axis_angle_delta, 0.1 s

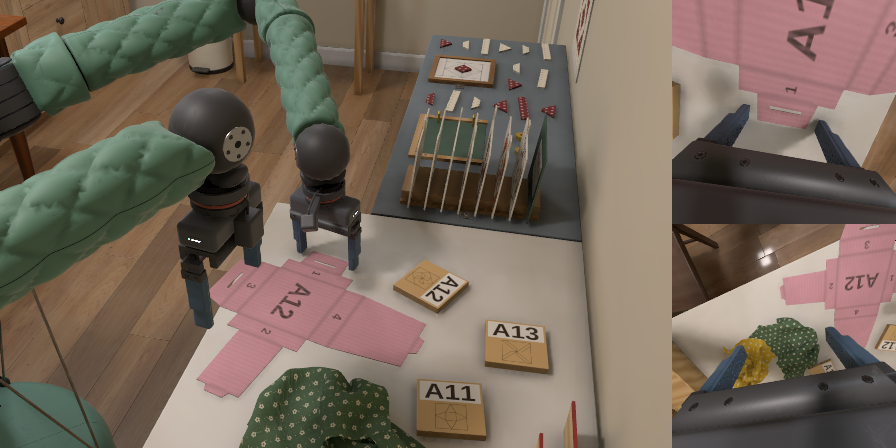R 737 -67 216, 0 0 -100, 0 100 0, 110. L 724 270 18, 1 6 -100, -99 12 0, 92. Camera 1096 -619 765, -30 76 -58, 93 37 0

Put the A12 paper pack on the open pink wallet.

right position: 0.0 0.0 0.0; rotation: 0.68 -0.73 -0.03 0.1
left position: 1.4 0.0 2.3; rotation: -0.06 0.04 -1.00 1.0; gripper: 9.5
